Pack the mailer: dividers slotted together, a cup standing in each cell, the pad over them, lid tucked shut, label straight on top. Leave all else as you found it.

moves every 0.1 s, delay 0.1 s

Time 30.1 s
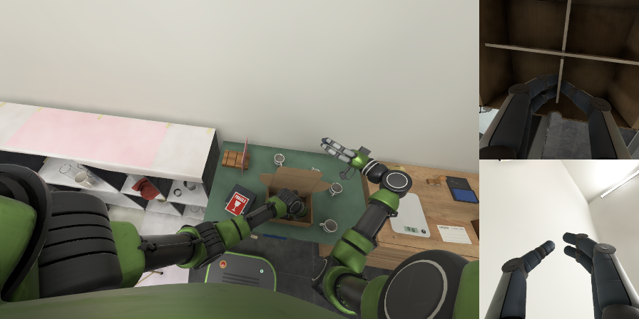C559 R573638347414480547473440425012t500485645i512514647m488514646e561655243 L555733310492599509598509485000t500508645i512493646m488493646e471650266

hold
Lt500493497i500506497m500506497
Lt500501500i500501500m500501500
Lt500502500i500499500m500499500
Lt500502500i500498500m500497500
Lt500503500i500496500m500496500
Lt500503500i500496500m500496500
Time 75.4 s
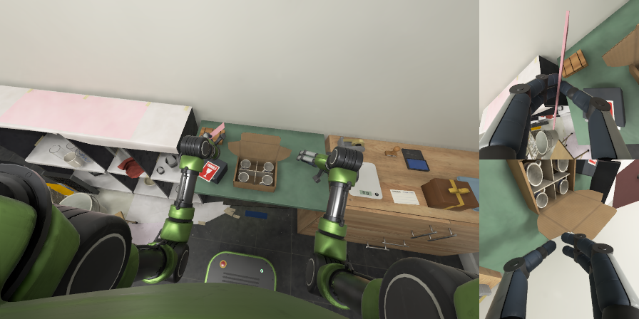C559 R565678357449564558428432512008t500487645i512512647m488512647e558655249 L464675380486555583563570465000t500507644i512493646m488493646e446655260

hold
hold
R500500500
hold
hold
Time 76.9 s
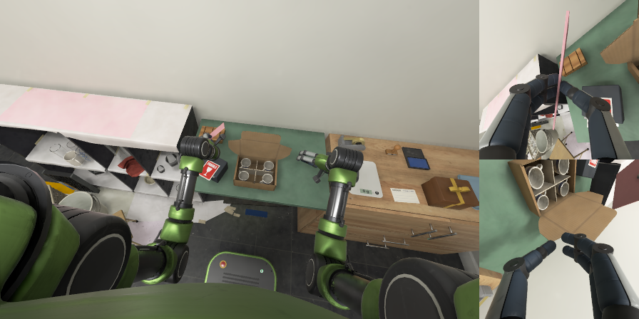C559 R565678356449564557429431513010t500485645i512513647m488513647e558655246 L464675377485555582562570465000t500507645i512493646m488493646e446655256

R497514527487500525500t500482500i500519500m500519500 L525501448504503516500t500488494i500512494
R496515530484500529500t500489500 L532503439505505518500t500488495i500512495m500510496
R495515532482500532500 L537507436505507519500i500511495
R493513532481500534500 L544516443505512519500t500489495
R490511533481501534500 L551524455504516518500
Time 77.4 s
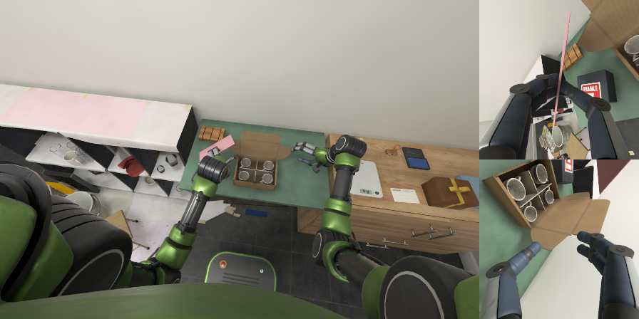C559 R563684366429553547455415527056t500463646i512536647m488536647e565650264 L474676358479547586544583466000t500508645i512493646m488493646e440655241

R486508533482502532500 L557533472504520516500
R484505531483503529500 L560538486503522514500m500509496
R483502525487504524500 L562541499503524512500
R485500518490503518500 L561541507503525511500
R489499510494502510500 L558539513503525510500
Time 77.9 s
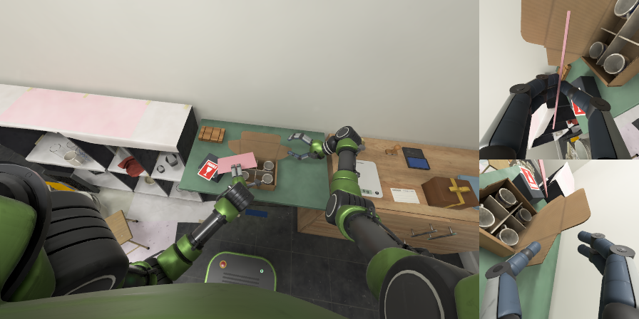C559 R556687380411525539497413550057t500462646i512537647m488537647e576633290 L500690347495538593512592463000t500508645i512493646m488493646e438655244

L551536515502522508500
R497499500499501501500 L535532512501516505500
L519528507500509503500
L507519502
L502510500
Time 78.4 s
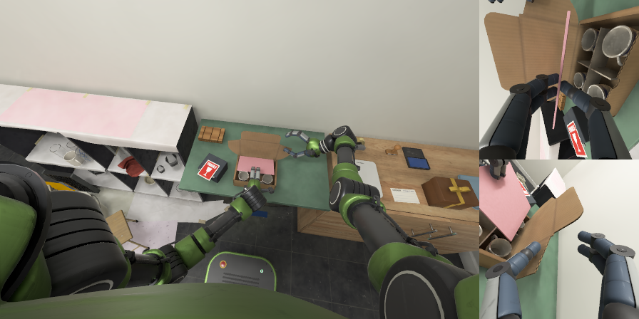C559 R554687382411521540504415553057t500462646i512537647m488537647e576631293 L516704352513536592495593465000t500508645i512493646m488493646e445655251

hold
hold
hold
L499507503
L500514507
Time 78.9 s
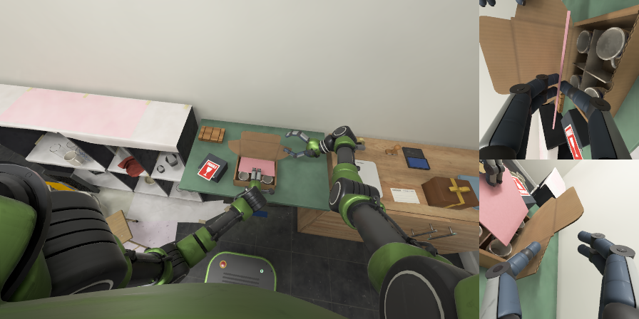C559 R555687382411521540504415553057t500462646i512537647m488537647e576631293 L517706352514536592495593465000t500508645i512493646m488493646e445655251

L500521510
L501523510
L501522508
L500518505
L500511503
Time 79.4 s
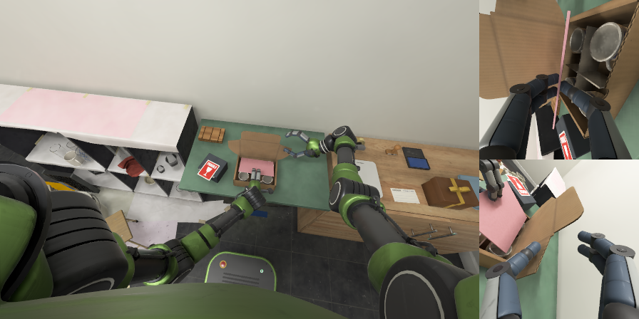C559 R554687382411521540504415553057t500462646i512537647m488537647e576631293 L517714356514536592494593465000t500508645i512493646m488493646e449655254

hold
hold
L499500499
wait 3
Lt500492497i500508497m500507497
Lt500497499i500503499m500502499
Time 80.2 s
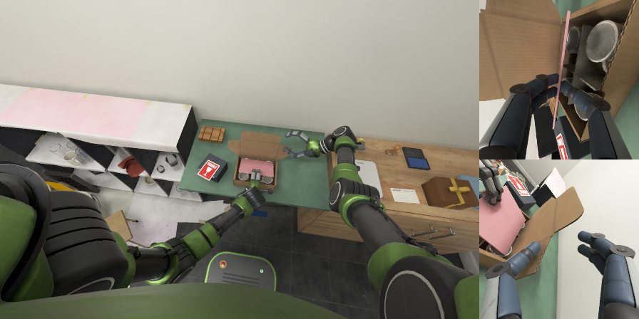C559 R554687382411521540504415553057t500462646i512537647m488537647e576631293 L518717357514536592495593464000t500508645i512493646m488493646e450655255

Lt500501500i500499500m500499500
Lt500502500i500498500m500498500
Lt500503500i500497500m500497500
Lt500504500i500496500m500496500
Lt500507500i500492500m500493500
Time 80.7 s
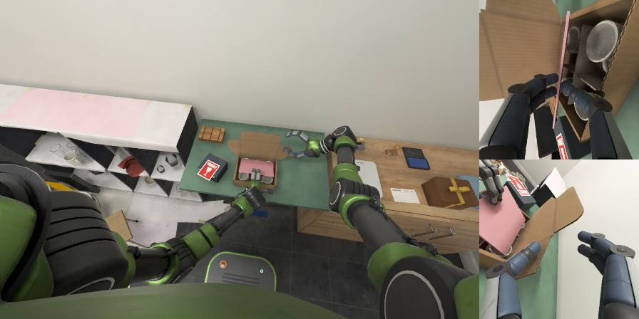C559 R555687382411521540504415553057t500462646i512537647m488537647e576631293 L518717357514536592495593464005t500512645i512490647m488489646e450655255

hold
Lt500504500
hold
R497499499 L499500499499500500500
R488499500 L499501500495500501500
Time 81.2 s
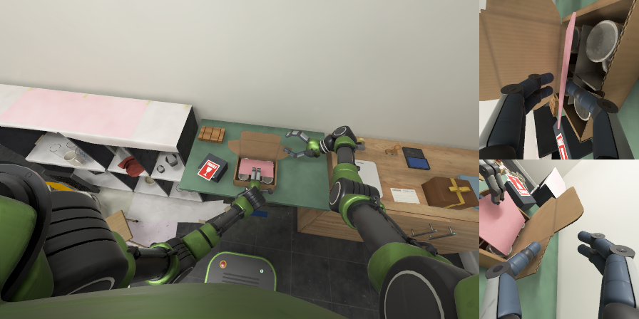C559 R554687382411521540504415553057t500462646i512537647m488537647e576631293 L517717356514536592495593464017t500518646i512483647m488483646e450655255

R477499502 L499502501489500502500
R468499503 L500503501483500503500
R464499503502500500500 L500504502479500503500
R471499500508500499500 L500505501477500503500
R481499496513500498500 L500505501476500503500
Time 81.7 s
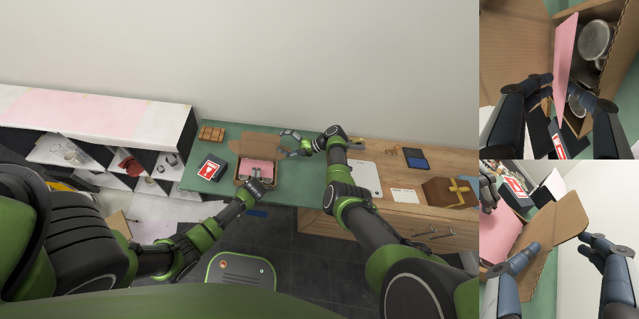C559 R545687383411521540503415552057t500462646i512537647m488537647e572633292 L517719357512553584492585448017t500518646i512483647m488483646e452655258

R491500491517500497500 L500505499476500503500
R496500490519501497500 L500502495477500503500
R497500489520501497500 L498496485480500503500
R498501488520502497500 L494488477484500502500
R497501487520502497500 L484479480488500498500
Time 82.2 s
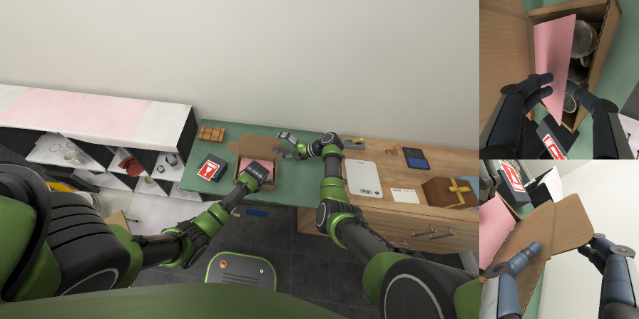C559 R541687380412514544500405531057t500462646i512537647m488537647e567641281 L517720354510577564489564424018t500518646i512483647m488483646e458653266

R497501486520503497500 L472473491490500493500
R497501487520503497500 L457476511491500487500
R497502488520503497500 L446482529490500483500
R498503490521503497500 L438488540490500480500
R498504491521504498500 L435489544490500478500
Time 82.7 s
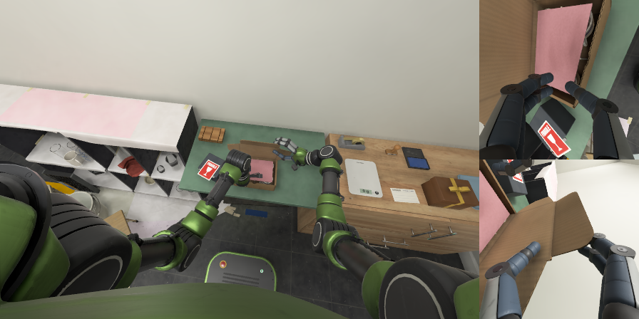C559 R541688376414505550497400504058t500462646i512538647m488537647e564648269 L504712356521583551496553415017t500518646i512483647m488483646e453654265

R499505492521504498500i500499500 L434488544490500477500
R499505491521505498500 L434486544491500476500
R499506492521505498500 L438483546491500474500
R499506493521505498500 L445478549491501472500
R499508494521505498500i500498500 L464472551491501472500
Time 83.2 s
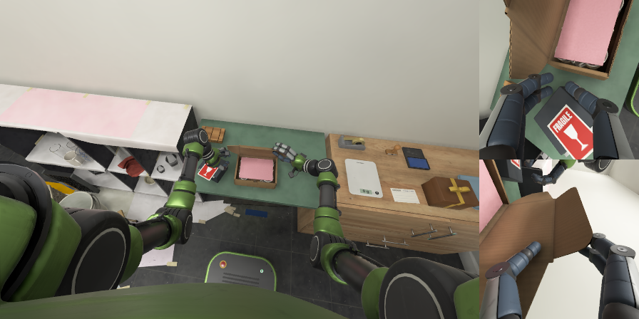C559 R541689373416492554494403477057t500462646i512538647m488537647e562651260 L479707374549578539512539409017t500518646i512483647m488483646e447651279

R499510494521505499500 L485469549491502474500
R499513495521505499500i500498499 L502471540493502479500
R500516495520505500500t500497500 L510476528495502485500
R500522497518505500500i500497499 L509484515
R500527499515504500500t500495500
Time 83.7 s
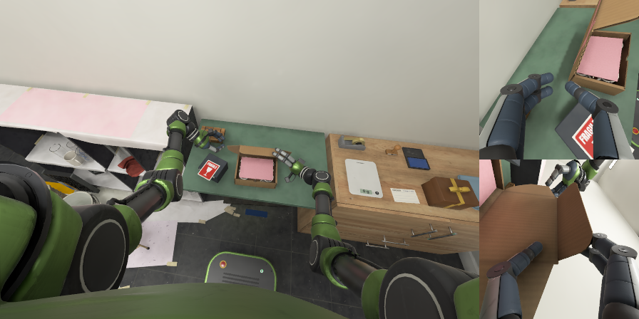C559 R540694371420478555491413452056t500465645i512540647m488537647e561652257 L476696391572562530519524405017t500518646i512483647m488483646e440637305

R500529501508503500500t500495500i500494499
R500527503502502500500t500496500i500492499
R500518502t500501500i500496500m500499500
R500508500498500500500t500506500i500495500m500495499
R499492497497500500500t500511499i500493500m500490499
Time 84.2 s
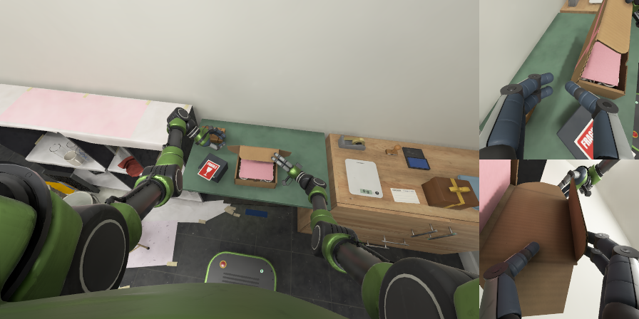C559 R541703372422473556490417445061t500462645i512542646m488540647e564648267 L476695392573561530519523405017t500518646i512483647m488483646e440635308

R499478495495499500500t500514498i500489500m500486498
R498469496488498501500t500496500i500496500m500498499
R501466499480496501500i500498500
R511470501475496501500t500491501m500506500
R525478501473496502500m500503501
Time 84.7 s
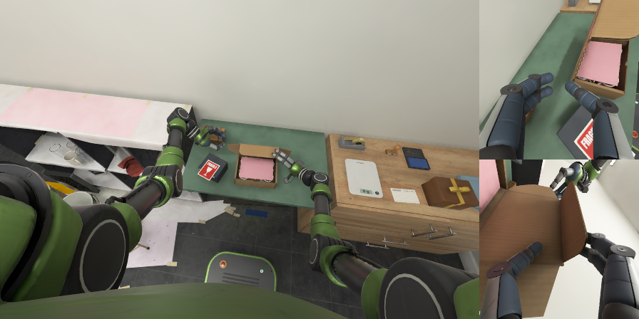C559 R541694372420480557492410458055t500464645i512537647m488535646e561652258 L476695392573561530519524405017t500518646i512483647m488483646e440635308

R538487498473498504500
R545495495472498506500
R543500492468499509500
R538504491464500511500
R532503495461503512500
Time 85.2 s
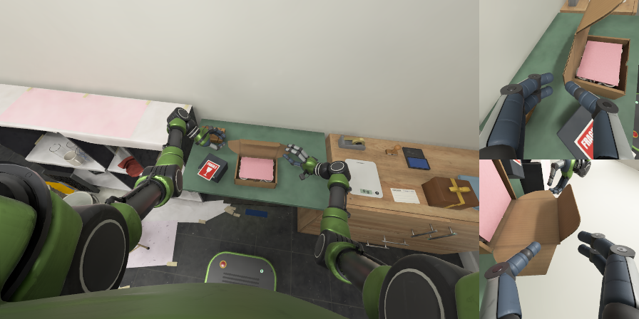C559 R555691371419498559500400497057t500462645i512537647m488537647e565651260 L476695392573561530519524405017t500518646i512483647m488483646e439635308

R528502500460505512500i500501500 L500499498500500499500
R524501504460507510500
R521501507460509509500
R517501508460511507500
R514501508460512506500
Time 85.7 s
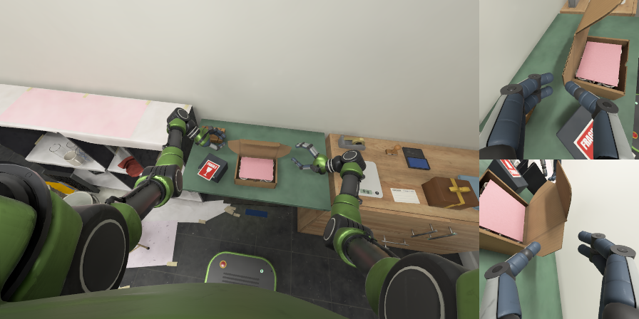C559 R566693371424519562518414549058t500462645i512537647m488537647e573646270 L476695391574561530519523405017t500518646i512483647m488483646e439635308

R509501508460513504500
R505500509460514503500
R500501509462514502500
R497501509465514501500
R495502508472511501500
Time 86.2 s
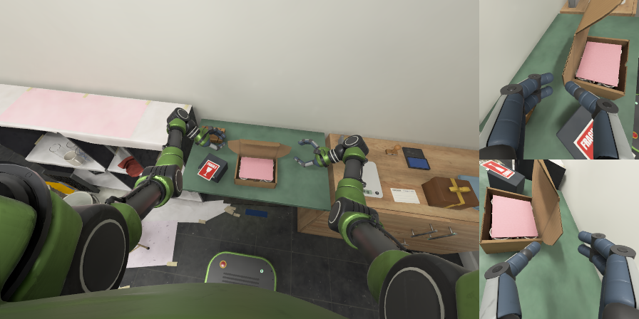C559 R569694376434551556536457583058t500462645i512537647m488537647e577638282 L476695391574561530519523405017t500518646i512483647m488483646e439635308

R495501506479509500500
R496500503487505500500
hold
hold
hold
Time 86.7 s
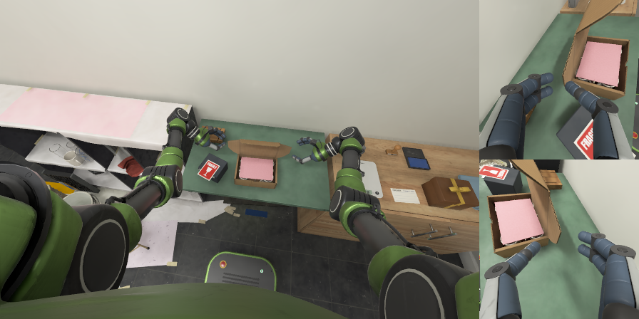C559 R568695377438561550543473586058t500462645i512537647m488537647e577634287 L476695391574561530519523405017t500518646i512483647m488483646e439635307

hold
R494505504501499500500t500504500i500496500m500496500 L506506499501499500500t500504500i500496500m500496500
R488511510502498500500t500512500i500488500m500488500 L513512498502498500500t500505500i500495500m500495500
R481517512502497500500t500512500i500488500m500488500 L520518497502497500500
R478519510t500508500i500492500m500492500 L522520497
R478519506t500504499i500496499m500496499 L521518498
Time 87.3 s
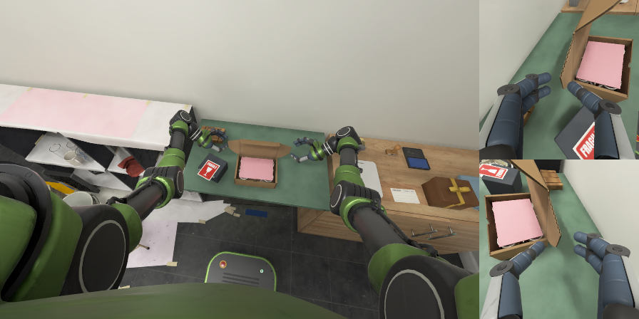C559 R565698380437560549541472587040t500471645i512529647m488528647e577631292 L479698391573560532521524405026t500522646i512479647m488479646e441636307

R481516503t500503500i500497500m500496500 L518515498
R486510500t500503499i500497499m500496499 L512509498
Rt500508498i500493499m500493498
Rt500501500i500499500m500498500
R499499498t500505499i500496499m500496499
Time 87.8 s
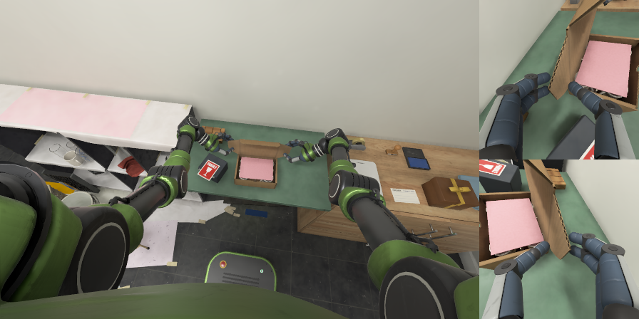C559 R558704382437560549540472587026t500478644i512522646m488521646e575627296 L486704391573560533522525406027t500523646i512478647m488479646e443636307

Rt500497502i500501501m500502501
hold
hold
Rt500504500i500496500m500496500 Lt500495500i500506500m500505500
Rt500505500i500495500
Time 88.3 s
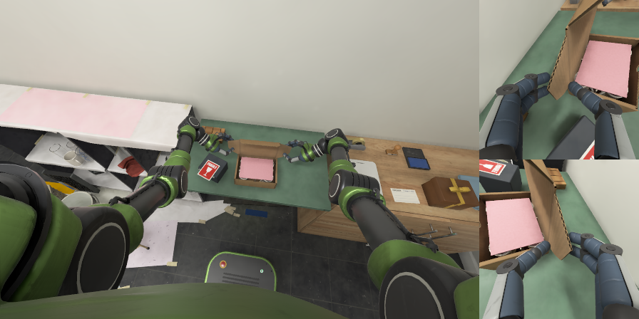C559 R558705382437560549540472587027t500477646i512522647m488521646e575627297 L486704391573560533522525406027t500523646i512478647m488479646e443635307

Rt500505500i500495500m500495500 Lt500495500i500506500m500505500
Rt500505500i500495500m500496500 Lt500495500i500506499m500505500
Rt500505500i500495500m500496500 Lt500495500i500506499m500505500
Rt500505500i500495500m500496500 Lt500495500i500506500m500505500
Rt500505500i500495500m500496500 Lt500495500i500505500m500505500
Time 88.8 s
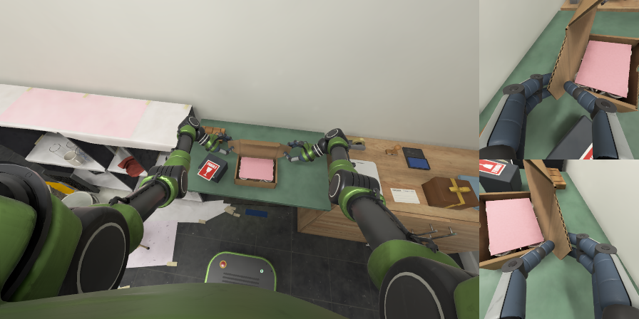C559 R558705382437560549540472587012t500485646i512515647m488515646e575627297 L486704391573560533522525406012t500515646i512487647m488486647e443635308

Rt500505500i500495500m500496500 Lt500495500i500505500m500505500
Rt500505500i500495500m500496500 Lt500495500i500505500m500505500
Rt500505500i500495500m500495500 Lt500495500i500505500m500505500
Rt500500499i500499500m500495500 Lt500495497i500504498m500504498
Rt500504498i500497498m500498499 Lt500490494i500508495m500508495
